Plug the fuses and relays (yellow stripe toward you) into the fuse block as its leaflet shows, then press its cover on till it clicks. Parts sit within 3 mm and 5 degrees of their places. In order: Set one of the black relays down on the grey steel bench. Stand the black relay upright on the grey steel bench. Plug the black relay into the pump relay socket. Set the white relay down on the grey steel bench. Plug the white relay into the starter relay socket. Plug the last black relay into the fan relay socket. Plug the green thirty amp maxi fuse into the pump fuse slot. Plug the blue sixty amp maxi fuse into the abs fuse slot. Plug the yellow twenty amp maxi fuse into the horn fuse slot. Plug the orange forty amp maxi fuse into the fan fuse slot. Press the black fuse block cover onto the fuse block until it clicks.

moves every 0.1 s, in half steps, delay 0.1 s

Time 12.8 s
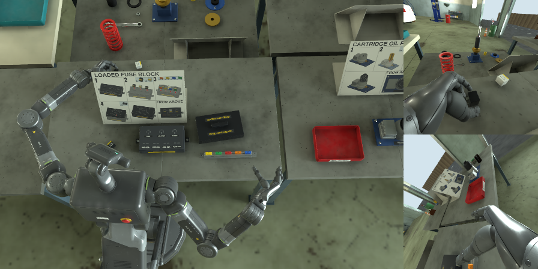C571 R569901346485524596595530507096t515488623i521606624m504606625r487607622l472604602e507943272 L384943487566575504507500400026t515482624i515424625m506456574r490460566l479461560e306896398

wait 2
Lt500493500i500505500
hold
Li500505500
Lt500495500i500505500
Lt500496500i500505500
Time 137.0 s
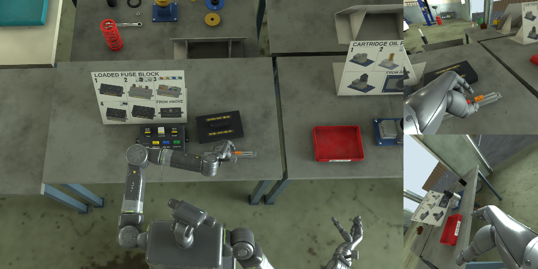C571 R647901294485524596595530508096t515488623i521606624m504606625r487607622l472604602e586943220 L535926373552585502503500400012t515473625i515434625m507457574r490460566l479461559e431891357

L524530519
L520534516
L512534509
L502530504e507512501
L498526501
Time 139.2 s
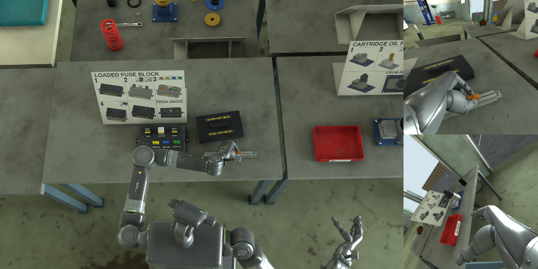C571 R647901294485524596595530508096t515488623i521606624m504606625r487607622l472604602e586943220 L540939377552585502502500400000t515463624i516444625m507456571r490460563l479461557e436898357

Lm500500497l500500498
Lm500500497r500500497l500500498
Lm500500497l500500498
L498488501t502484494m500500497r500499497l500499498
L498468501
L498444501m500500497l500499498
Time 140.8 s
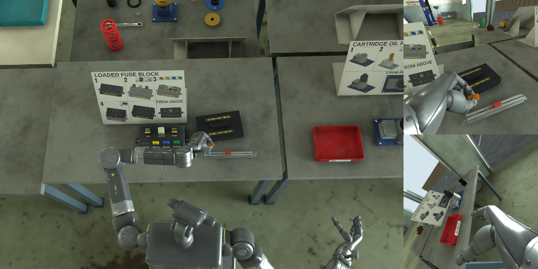C571 R647901294485524596595530508096t515488623i521606624m504606625r487607622l472604602e586943220 L505918380552585502503500400000t515462624i517444626m507455563r490457556l478458551e402889353

L388500508e399512448
L387500509e403510439
L388500511e409512433
L391498509e418510428
L388500511e424512423
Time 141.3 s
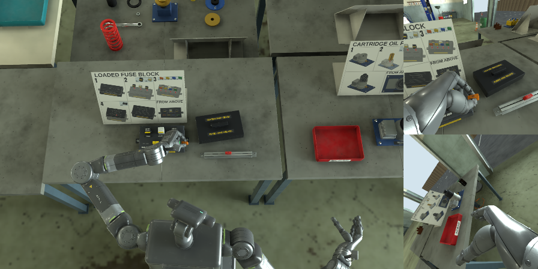C571 R646901294485524596595530508096t515488623i521606624m504606625r487607622l472604602e586943220 L475918382552585501503500400000t515462624i517444626m507455563r490457556l478458551e374892337

L388500511e431510419
L388500511e439506417
L389500510
L388500511
L395504511
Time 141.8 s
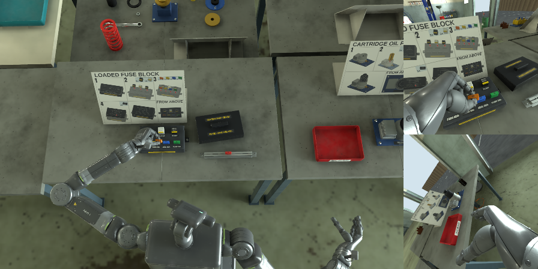C571 R646901294485524596595530508096t515488623i521606624m504606625r487607622l472604602e586943220 L444918385552585501503500400000t515462624i517444626m507455563r490457556l478458551e356895315

L407510509t503484494
L433518507
L466528505
L488526504
hold
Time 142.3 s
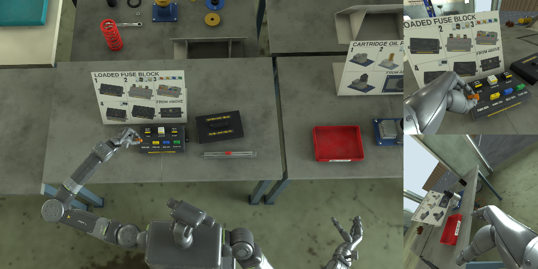C571 R646901294485524596595530508096t515488623i521606624m504606625r487607622l472604602e586943220 L423922386552585501502500400000t516462624i517444626m507455563r490457556l478458551e350897301

hold
L501500502
hold
L508502502500496500500
L522504502503492501500
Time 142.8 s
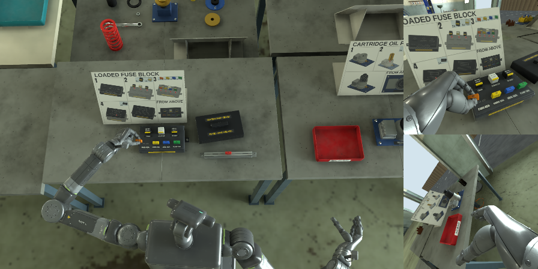C571 R646901294485524596595530508096t515488623i521606624m504606625r487607622l472604602e586943220 L423924387552585502503500400000t516462624i517444626m507455563r490457556l478458551e349897301

L529508503503490501500
L529512503503490501500
L521516500503492501500
L509516500
L501514502
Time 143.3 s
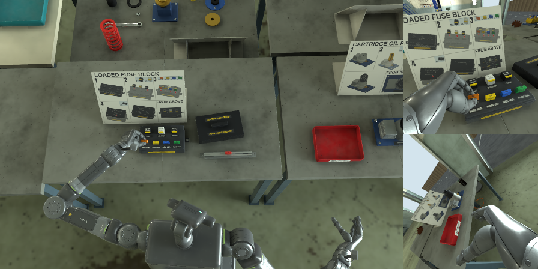C571 R647901294485524596595530508096t515488623i521606624m504606625r487607622l472604602e586943220 L430927387551586508511503401000t516462624i517444626m507455563r490457556l478458551e351898304

L499514503
L499514503
L499512503
L498510501
hold
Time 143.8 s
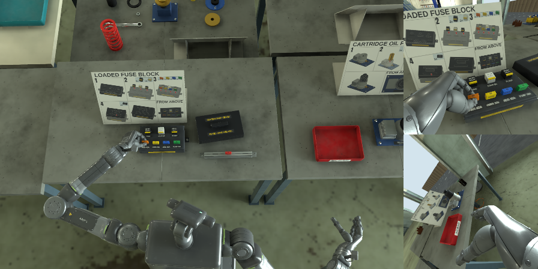C571 R646901294485524596595530508096t515488623i521606624m504606625r487607622l472604602e586943220 L430929387551585508511503401000t516462624i517444626m507455563r490457556l478458551e351899304

hold
L499506503t503485495i502517493
hold
L499510503t504478491i504523489
L498516501t504476489i505525488
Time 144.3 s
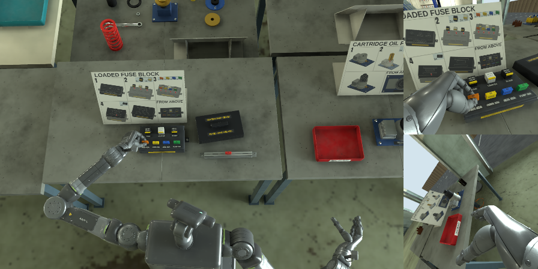C571 R647901294485524596595530508096t515488623i521606624m504606625r487607622l472604602e586943220 L430930387551585508511503401000t516462624i516444625m507455563r490457556l478458551e350899304

L498518501t504475489
L498522501
L498524501
L498528501
L499528503
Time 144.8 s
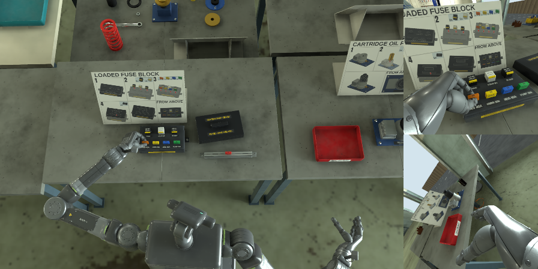C571 R647901294485524596595530508096t515488623i521606624m504606625r487607622l472604602e586943220 L430932387552585509511504401000t517462624i516444625m507455563r490457556l478458551e350899303

Lt502475489
L501518502
L501510502
L499502503
L499498503
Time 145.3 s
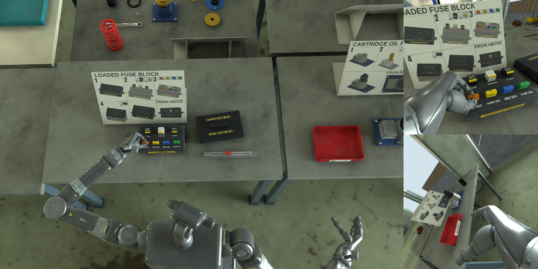C571 R647901294485524596595530508096t515488623i521606624m504606625r487607622l472604602e586943220 L430932387552585508511503401000t516462624i516444625m507455563r490457556l478458551e350900304

L498496501
hold
hold
Lt501487495i502513495
L499500503t501500500i500501500
Lt500501500i500499500
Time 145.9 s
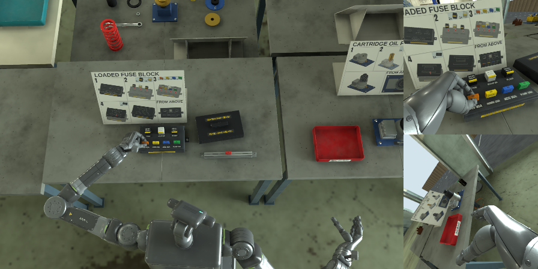C571 R646901294485524596595530508096t515488623i521606624m504606625r487607622l472604602e586943220 L430932387551586508511503401000t515463624i516444625m507455563r490457556l478458551e350900304

L498498501t500501500i500498500
L499496503t500501500i500498500
L499492503t500502500i499498500e501490502
L501478502t500508500i499492500m500502503r500501504l501502502
L504462503t500512500i499489500m500501504l501503503
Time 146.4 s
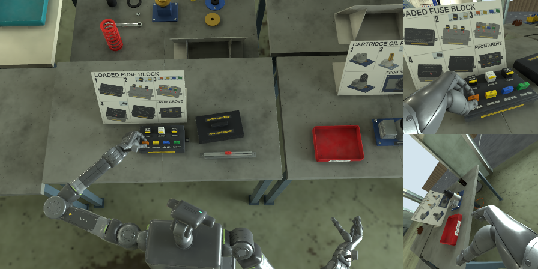C571 R646901294485524596595530508096t515488623i521606624m504606625r487607622l472604602e586943220 L430930387551586508511503401003t515466625i516441626m507455563r490457556l478458551e350899304

L519458506t500510500m500501507r500502507l500502505
L541460512t500505500i500495500
L570478519497498499500r500499503l500500503
L593492525m499500502r500500502
L601500527499498498500m499500502r500500502l501500502
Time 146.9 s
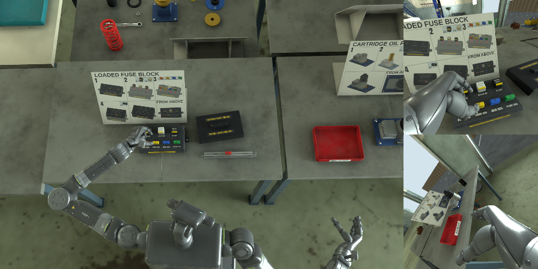C571 R646901294485524596595530507096t515488623i521606624m504606625r487607622l472604602e586943220 L441921389551585507512502401018t515477625i515430626m507456570r490459563l478461557e355896313

L600500525m500500502e564492586
L599500524500498500500m500500502l500500502e569490581
L602500525499496498500m500500502r500501501e577492579
L600502525m500500502l500500501e579496571
L600498525e582494563
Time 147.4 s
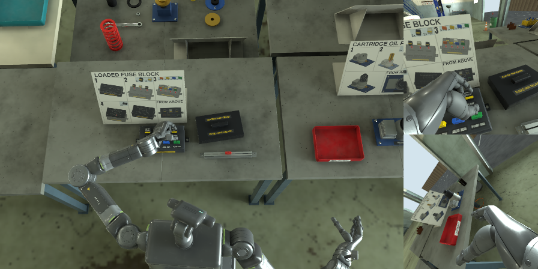C571 R647901294485524596595530507096t515488623i521606624m504606625r487607622l472604602e586943220 L470921396552585508514500401018t515477625i515430626m506457573r490460566l478461559e373895336

L600500525502498499500e588494557
L600500525
L597500525499498498500
L597498525499498498500
L586498520e585494527
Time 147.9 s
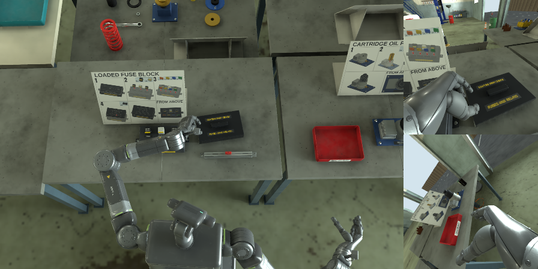C571 R647901294485524596595530507096t515488623i521606624m504606625r487607622l472604602e586943220 L498921403553585508515500401018t515477625i515430626m506457574r490460566l478461560e398894352

L570500517501498497500e571492518
L551498514
L533498510
L514498504
hold
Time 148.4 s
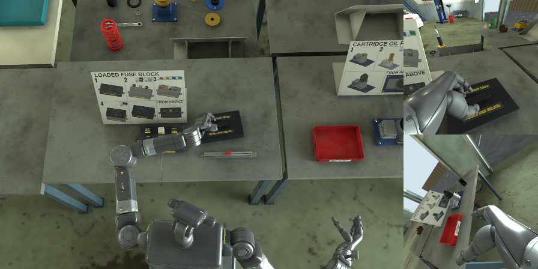C571 R647901294485524596595530507096t515488623i521606624m504606625r487607622l472604602e586943220 L514921406553584508516500401018t515477625i515430626m506457574r490460566l478461560e415893356

L497500499
hold
hold
hold
L509506509500498500500
L519516519
